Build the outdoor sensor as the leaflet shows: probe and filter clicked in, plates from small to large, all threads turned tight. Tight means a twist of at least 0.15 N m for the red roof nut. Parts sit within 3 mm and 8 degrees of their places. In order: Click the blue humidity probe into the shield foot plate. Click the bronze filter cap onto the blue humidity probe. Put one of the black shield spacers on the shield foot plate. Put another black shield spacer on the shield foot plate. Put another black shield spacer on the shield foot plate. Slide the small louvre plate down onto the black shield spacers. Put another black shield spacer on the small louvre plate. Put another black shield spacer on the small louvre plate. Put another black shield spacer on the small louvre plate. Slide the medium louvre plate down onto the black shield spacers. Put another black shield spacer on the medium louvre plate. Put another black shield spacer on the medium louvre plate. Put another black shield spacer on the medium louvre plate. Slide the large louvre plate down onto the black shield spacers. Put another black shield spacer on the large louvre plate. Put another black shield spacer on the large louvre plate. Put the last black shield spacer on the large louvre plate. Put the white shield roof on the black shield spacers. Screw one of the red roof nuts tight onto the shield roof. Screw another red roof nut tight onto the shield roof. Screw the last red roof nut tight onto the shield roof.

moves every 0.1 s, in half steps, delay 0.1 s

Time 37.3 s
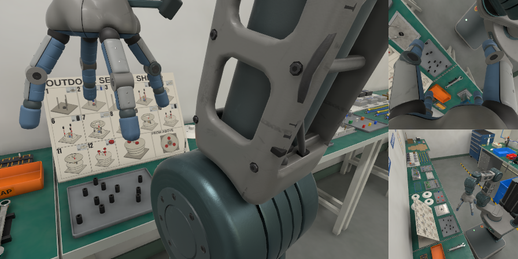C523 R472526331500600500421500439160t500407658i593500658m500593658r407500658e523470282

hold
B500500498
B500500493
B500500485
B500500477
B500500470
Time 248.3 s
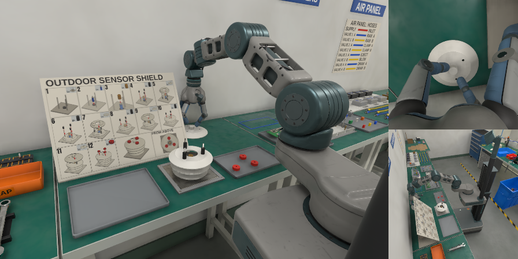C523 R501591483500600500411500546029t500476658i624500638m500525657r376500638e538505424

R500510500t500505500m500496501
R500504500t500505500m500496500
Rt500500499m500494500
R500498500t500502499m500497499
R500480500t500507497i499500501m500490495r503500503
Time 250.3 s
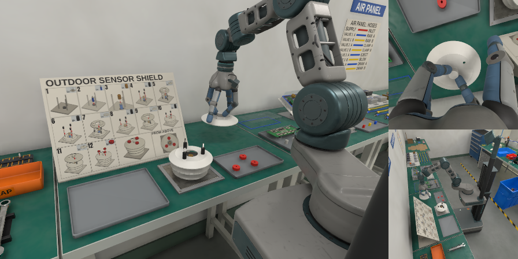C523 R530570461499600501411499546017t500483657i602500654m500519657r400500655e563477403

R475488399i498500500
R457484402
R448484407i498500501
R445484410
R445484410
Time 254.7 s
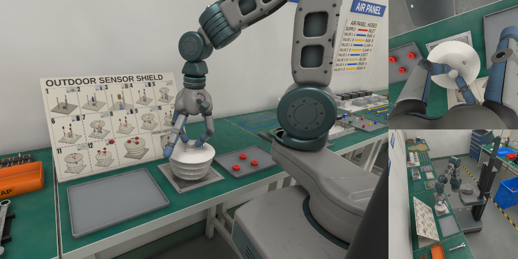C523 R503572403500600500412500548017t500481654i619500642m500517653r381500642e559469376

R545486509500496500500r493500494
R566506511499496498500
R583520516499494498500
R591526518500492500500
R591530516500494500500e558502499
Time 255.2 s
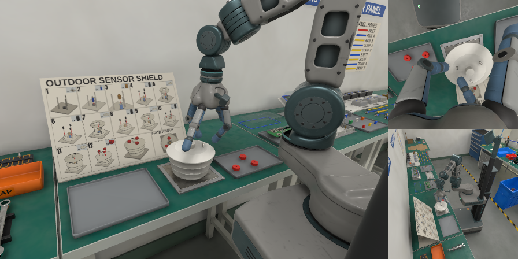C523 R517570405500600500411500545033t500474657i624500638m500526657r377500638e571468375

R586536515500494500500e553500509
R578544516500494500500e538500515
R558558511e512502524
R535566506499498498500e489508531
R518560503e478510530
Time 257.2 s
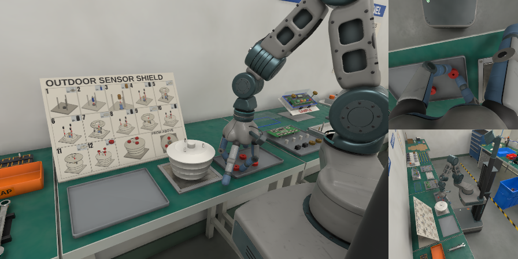C523 R540596409500600500408500539019t500482658i624500638m500519659r376500638e575473385

R497456499t500508495i493500506m500485492r506500505e535496479
R484434497500506500500i493500506m500487492r507500506
R462422491500512500500t500510496i493500506m500486493r507500505
R437426486499518498500i493500505r507500505
R424436484499522498500t500509496i493500505r507500505
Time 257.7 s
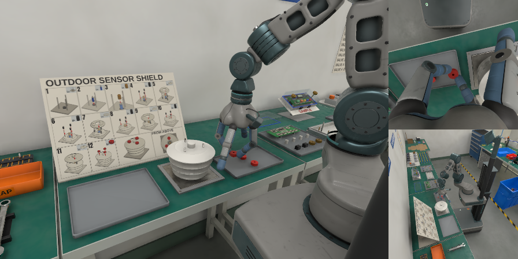C523 R535581408500600500411499545017t500482657i617500645m500518657r383500644e583470380

R417442482500524500500i493500505r507500505
R419446481500524500500i493500505r507500505
R432458483498520501500i493500505r507500504
R446474487498516501500i496500503r507500504
R469500493500510500500i499500500r508500504
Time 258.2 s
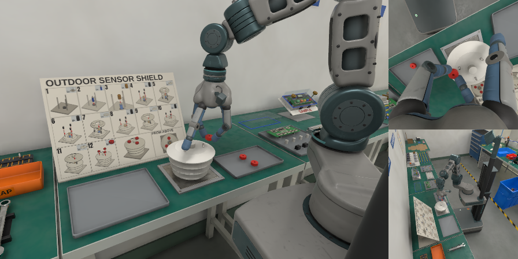C523 R515568403500600500421500562017t500482657i606500652m500518657r394500651e576470379

R487520498i503500498
R498520501r505500503
hold
hold
hold
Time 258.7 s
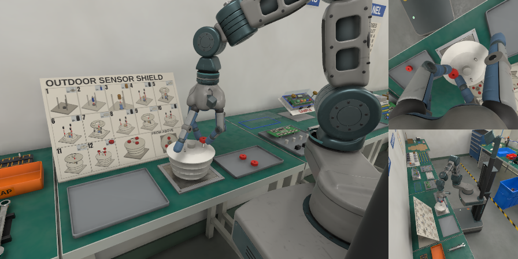C523 R512570403500600500423500564017t500482657i608500651m500518657r401500655e571471380

hold
R500502500
R500506500
R500508500
R500508500
R502508499
R502510499
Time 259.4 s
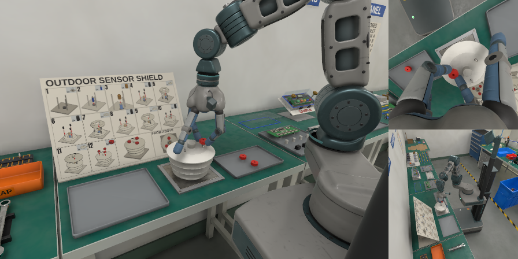C523 R512571403500600500423500564017t500482657i608500651m500518657r401500655e571471381

R500510500
R500508500
hold
hold
R500502500500546500500
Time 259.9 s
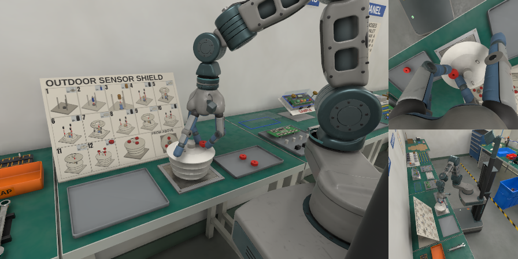C523 R512573403500600500423500564017t500482657i608500651m500518657r401500655e570471381

R500502500500592500500
R500502500500612500500
R500502500500612500500
R500502500500612500500
R500502500500614500500
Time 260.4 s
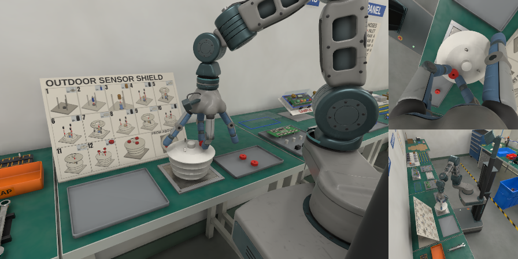C523 R512573403500600500486500599017t500482657i608500651m500518657r401500655e570471381

R500502500500614500500
R500502500500604500500
R500502500500566500500
R500502500500526500500
hold
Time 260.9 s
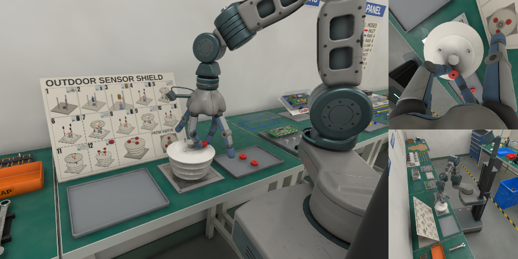C523 R512573403500600500569500572017t500482657i608500651m500518657r401500655e569470381

hold
R500502500500496500500t500506497m500489495r501500500e505506503
R500502500500486500500t500502499m500496498
R500502500500452500500t500499500m500501500r499500500
R500502500500414500500t500497500m500504500r499500500
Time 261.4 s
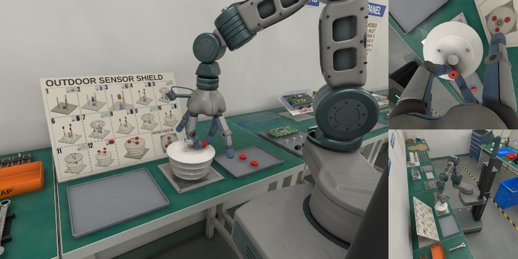C523 R512573403500600500568500573017t500482657i608500651m500518657r402500656e570471381

R500502500500396500500t500496500m500504500
R503500501500400500500
R509500501500436500500t500499500
R516500503t500499500i507500495r488500493
R515500514i511500492r482500489
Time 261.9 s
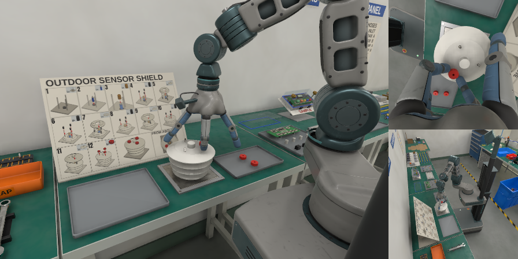C523 R513574403500600500497500600026t500478657i608500651m500523658r401500655e570471381

R503500524i509500493r482500488
R478500517i506500495r487500490
R459500502i506500495r492500493
R464500478t500505499r495500496
R491500457t500507498
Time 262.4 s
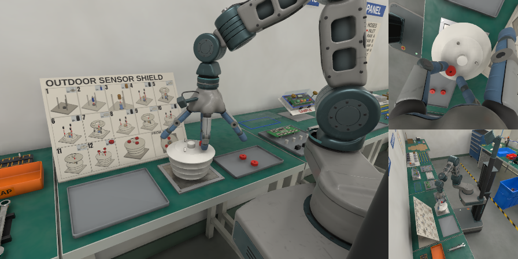C523 R511574405500600500496500600032t500472659i619500642m500523658r381500642e568472382

R524498463500500500500t500503499i502500498r498500499
R541500489t500500499r499500499
R535502525t500499500m500495498r499500499
R512500546m500492497
R476500537
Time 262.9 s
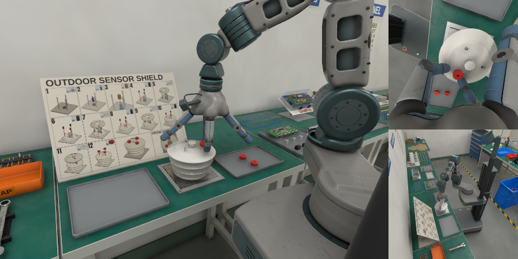C523 R515574402500600500496500600029t500477657i623500639m500526658r377500639e572470380

R457502509i501500499m500499500
R466502477
R490502455t500506499
R524498463
R541498491t500501500
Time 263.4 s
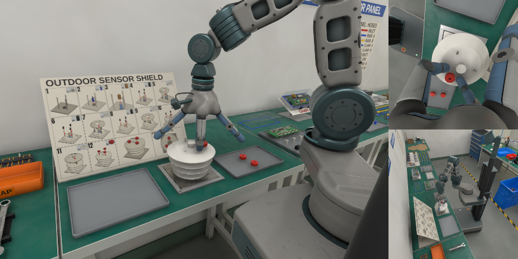C523 R509574401500600500496500600027t500477657i624500639m500523657r377500639e567471381

R535502525t500499500
R512500545m500492497
R476500537
R459502509m500499500r499500499
R466502477t500505498
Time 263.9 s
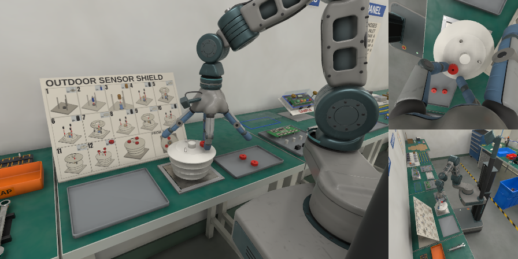C523 R513574406500600500496500600031t500472659i624500638m500522657r377500639e570471382

R491500457t500506498
R524498463t500503499
R541500491t500501500
R535502525t500499501m500495498
R510500545m500492497
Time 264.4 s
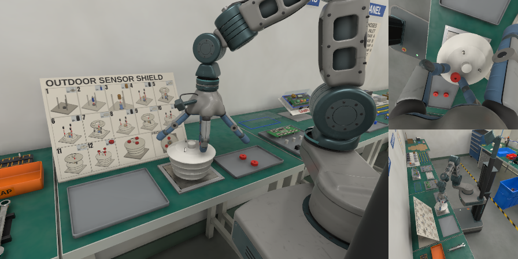C523 R513574400500600501496499600032t500478657i624500638m500529660r376500638e571470380

R476500537t500499500
R459502509m500499499
R466502477t500505498m500501500
R490500455t500507498
R524498463t500503499
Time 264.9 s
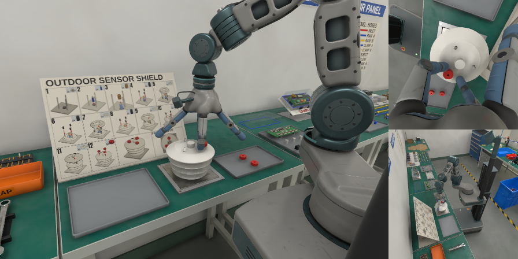C523 R509574404500600500496500600028t500475658i624500638m500522657r376500638e567471382

R541500491t500501500
R535502525t500499500m500495498
R510500545m500492498
R476500537m500496499
R459500511m500499500
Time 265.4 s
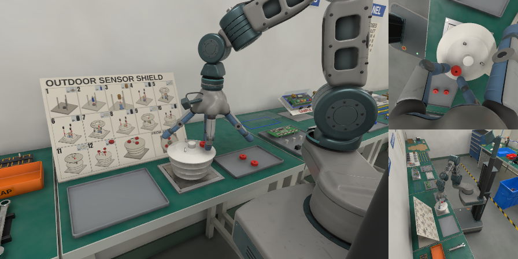C523 R515574405500600500496500600028t500477657i624500638m500524657r376500638e571470381

R466500477
R490502455t500506498
R522500464
R541500491t500501500
R537502524t500499500
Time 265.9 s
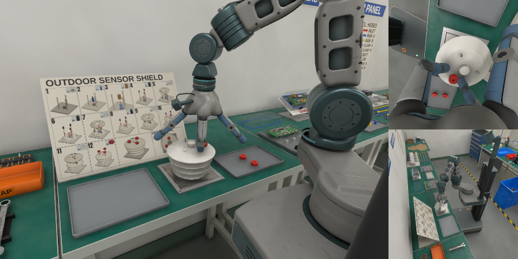C523 R510573400500600501496499600031t500477657i624500638m500528659r376500638e569470380

R512500545t500499501m500492498e503510516
R476500537m500496499
R459500511m500499499
R464502478t500505498m500501500
R488502455t500507498m500501500
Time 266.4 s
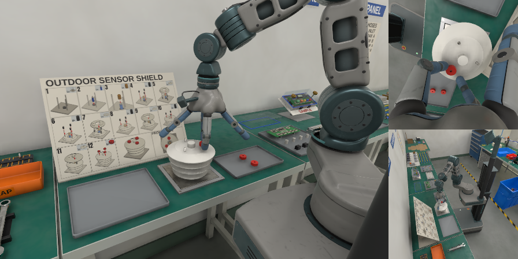C523 R511573406500600500496500600031t500472659i624500638m500522657r376500638e568472382

R524498463
R541498491t500501500
R537502524t500499500m500495498
R512502545m500492498
R476500537m500496499
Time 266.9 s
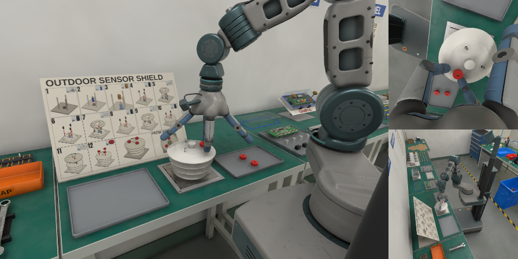C523 R515574402500600500496500600029t500478657i624500638m500526658r376500638e572471380

R459500515m500499500
R464500505
Rt500507498
R497500503t500507498
hold
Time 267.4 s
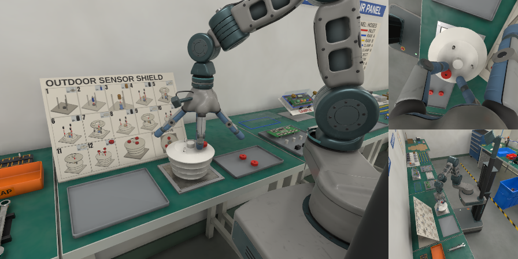C523 R509574406500600500496500600030t500473659i624500638m500523657r376500638e566472383

R499500498t500507497
R503500476
R507500454t500506497
R524498463t500502499
R541500491t500498501
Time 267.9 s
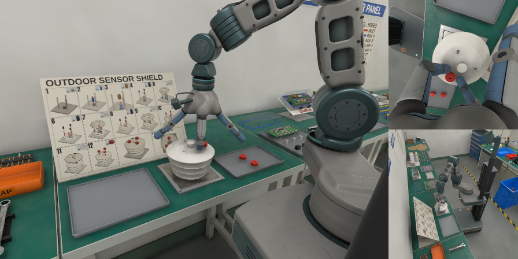C523 R509574401500600500497500600024t500480656i624500638m500524658r376500638e568471381

R537502524t500497502m500494498
R510500545m500492497
R476500537t500498501
R459500509m500499500
R464500478
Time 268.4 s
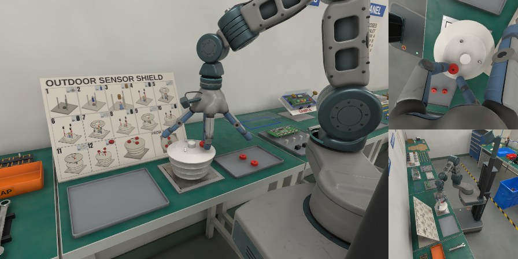C523 R514574406501600499496501600030t500473659i624500638m500522657r376500638e570471382

R488502455t500506498m500501501
R524500463
R543500491t500501500
R537502526t500499500m500495498
R512500545t500499500m500492497
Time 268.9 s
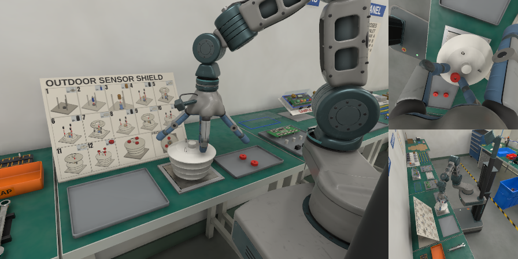C523 R513574400500600501496499600032t500478657i624500638m500529660r376500638e571470380

R476500537
R457500509m500499500
R466500477t500505499
R490502455t500506498
R524500463
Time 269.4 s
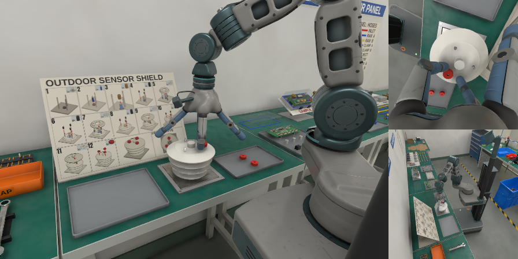C523 R509574404500600500496500600028t500475658i624500638m500523657r376500638e567472382

R541498491t500500499
R537502524t500499500m500495498
R512502545m500493497
R476500537
R457500511m500499500
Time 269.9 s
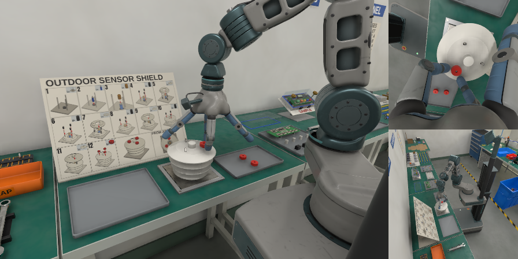C523 R515574405500600500496500600028t500476657i624500638m500524658r376500638e571471381

R466500477t500505499
R490502455t500507498
R524500463t500503499
R541498491t500500501
R535500525t500499501m500495498
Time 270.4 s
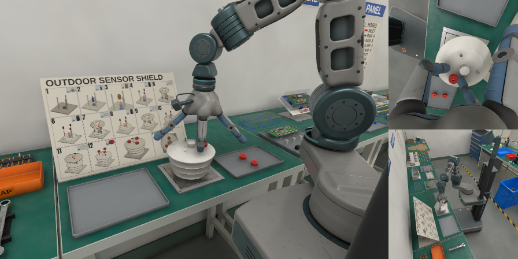C523 R510574400500600501496499600030t500478657i624500638m500528659r376500638e569471380

R512502545m500493497
R478502536
R459500511m500499499
R464500478t500504498
R488502455t500506497m500501500
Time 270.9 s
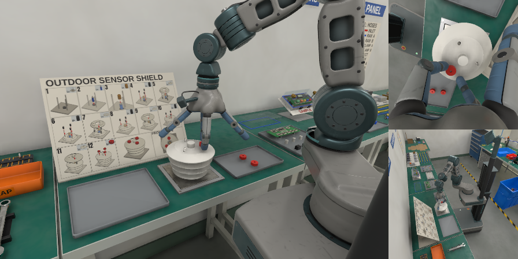C523 R511574405500600500496501600031t500472659i624500638m500523657r376500638e568471382

R524500463t500503499m500501501
R543498491t500501500
R537500524t500499501m500495499
R510500545m500492497
R476502537m500496498
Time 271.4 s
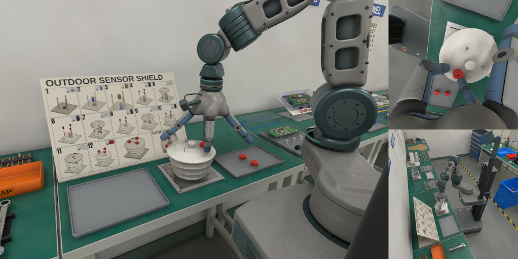C523 R515574402500600500496500600030t500477657i624500638m500526659r376500638e572470380

R457502511m500499500
R466500477t500505498
R490500455t500506498
R524500463t500503498
R541500491t500501500
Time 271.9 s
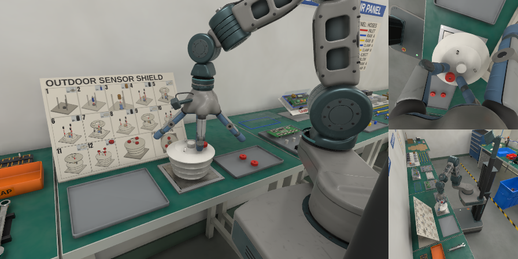C523 R509574401500600500496500600027t500477657i624500638m500523658r376500638e567471381

R537502524t500499500m500495498
R512500545m500492497
R476500537m500496498e478510517
R457500511m500499499e469514514
R466500477t500505499m500501500
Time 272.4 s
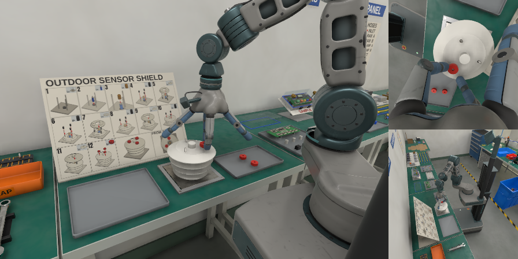C523 R513574406500600500496500600031t500473658i624500638m500523657r376500638e570471382

R490502455
R524500463
R543498491
R537502526t500499500m500495499
R510502545m500492498
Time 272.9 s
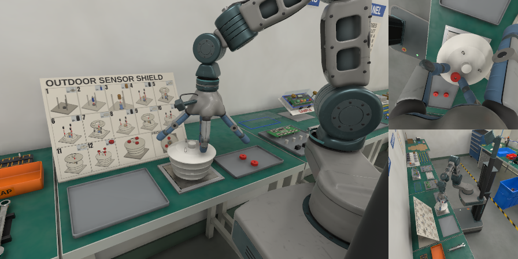C523 R513574400500600501496499600033t500478657i624500638m500530659r376500638e572471380

R476500537
R459500509m500499500
R464500478t500506499
R484502457t500507498
R501500462t500503499
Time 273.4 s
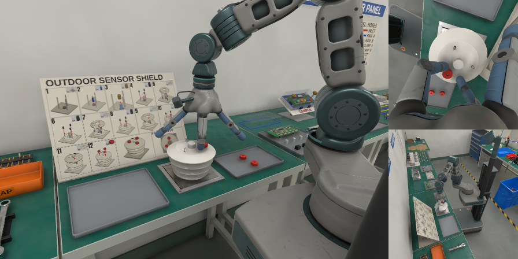C523 R509574404500600500496500600029t500475658i624500638m500523658r376500638e567472382

Rt500500499
R501500497t500499500m500498499
Rm500497499
R506500498m500496498
R525500501
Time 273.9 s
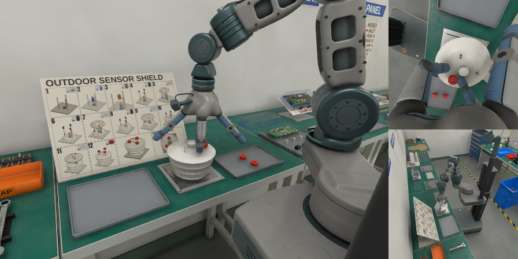C523 R509574399500600500496500600030t500477657i624500638m500526659r376500638e568471380

R542500506m500495498
R537500526m500493497
R512500545m500490497
R476500537m500495498
R457502509m500500501
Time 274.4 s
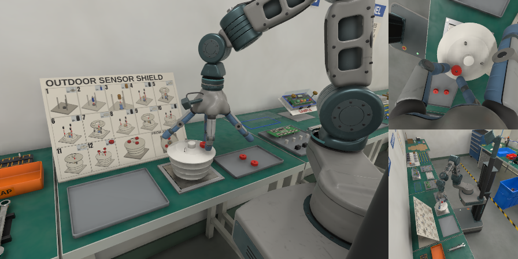C523 R515574405500600500496500600026t500477657i624500638m500522657r376500638e572471381

R464500478t500505499m500502501
R491502457t500507498m500503501
R524498463t500503499
R541500491t500501500
R537502524t500499500m500495498
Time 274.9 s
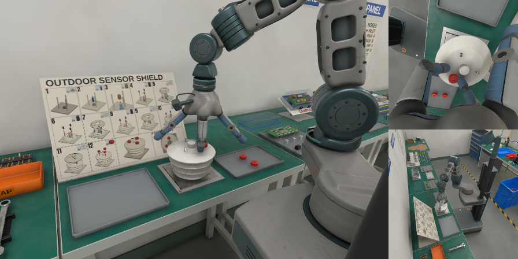C523 R510573400500600501496499600031t500478657i624500638m500528659r376500638e569471380

R512500545m500492498
R476500537t500499500m500496499
R457500509m500499500
R464500478t500504499
R491500457t500506498
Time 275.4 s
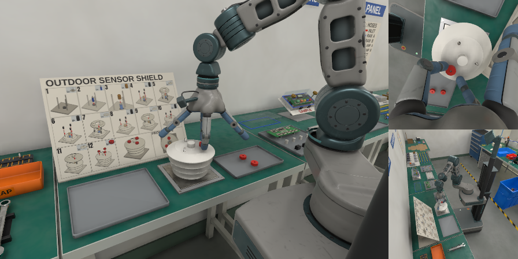C523 R511574405500600500496500600032t500472659i624500638m500523657r376500638e568471382

R524500463
R541500489t500501500
R535502525
R512500546t500499500m500492497
R478500536m500496499
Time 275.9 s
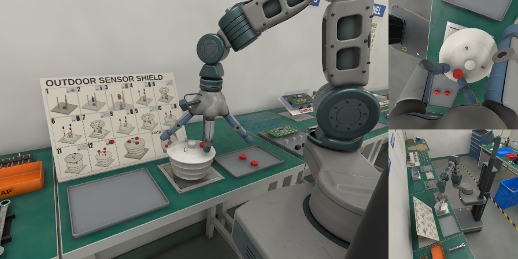C523 R515574402500600500496500600030t500477657i624500638m500526658r376500638e572470380

R459500509m500499500
R466500477t500505499
R488500455t500507498
R524500461t500503500
R541498491t500501500
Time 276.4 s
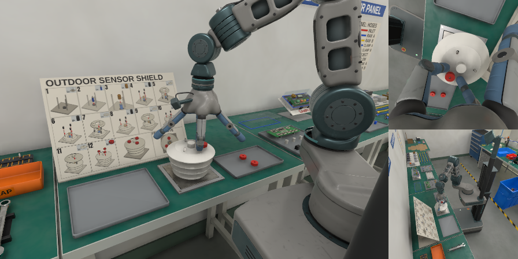C523 R509574401500600500496500600027t500477657i624500638m500523658r376500638e567471381

R537502526t500499500m500494498
R510502545m500492497
R476500537
R459500509m500499500
R466500477t500505499
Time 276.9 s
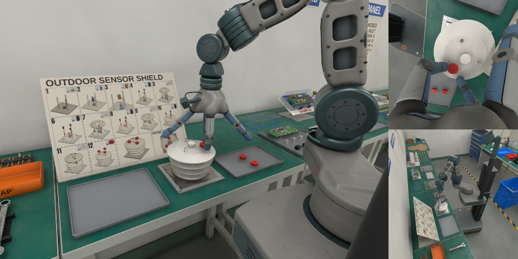C523 R513574406500600500496500600031t500473659i624500638m500523657r376500638e570471382

R488500455t500507498
R524500463t500503499
R543498491t500499500
R537500524m500495498
R510502545t500499500m500492497
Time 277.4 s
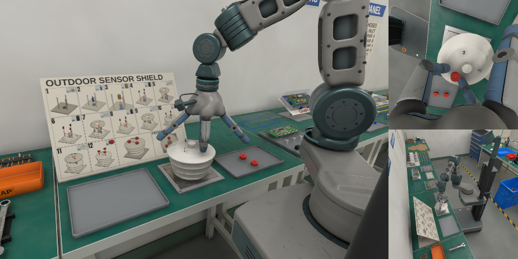C523 R513574400500600501496499600032t500478657i624500638m500529660r376500638e571470380

R476502537m500496498
R459500511m500499499
R464498478m500501500
R488500455t500507498
R524500463t500503499
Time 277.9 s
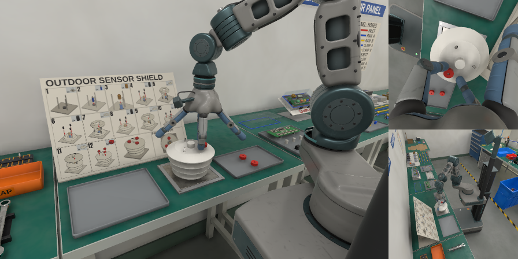C523 R509574404500600500496500600029t500475658i624500638m500523657r376500638e567471382

R543500491t500501500
R537502524m500495499
R510500545t500499501m500492498
R476500537m500496499e478512517
R459500509m500499500
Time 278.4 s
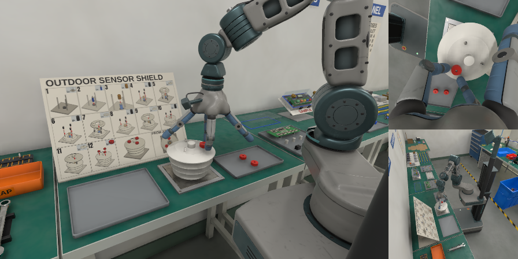C523 R515574405500600500496500600028t500477657i624500638m500524658r376500638e571470381

R466500477t500504498
R486502456t500507497
R522500464t500503499
R543498489t500501500
R531502511t500499501m500495498
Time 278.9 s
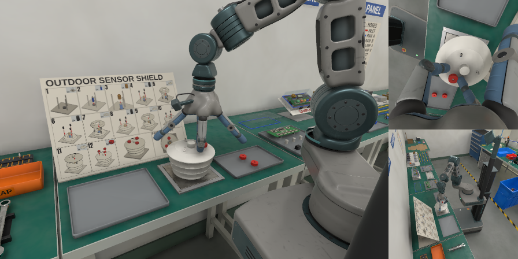C523 R510574400500600501496499600031t500478657i624500638m500528659r376500638e569471380

R507502521497498499500m500492497
R486502517500488500500t500499500m500494497
R485502507500472500500m500498500
R492500500500440500500m500501500
R498500501500408500500m500501501
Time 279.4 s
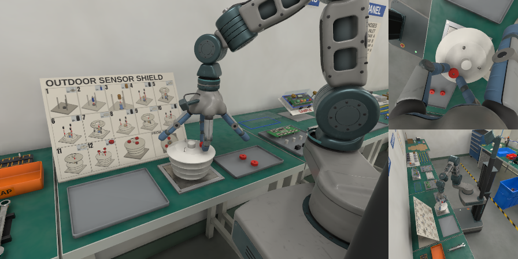C523 R512574403500600500486500599026t500477657i624500638m500522657r376500638e570471381

R500500500500392500500
R500500500500398500500
R500500500500436500500
R500500500500476500500
Rm500501500
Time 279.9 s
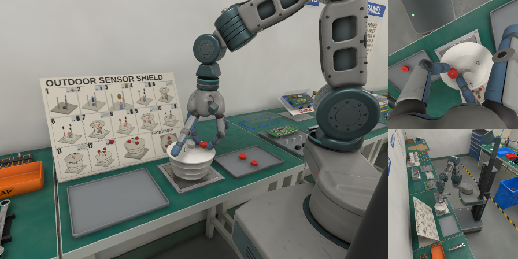C523 R512574403500600500419500558027t500477657i624500638m500523658r376500638e570471381

hold
Rt500505500m500495500
hold
R501502497t500505500m500495500
Rt500500499m500495500
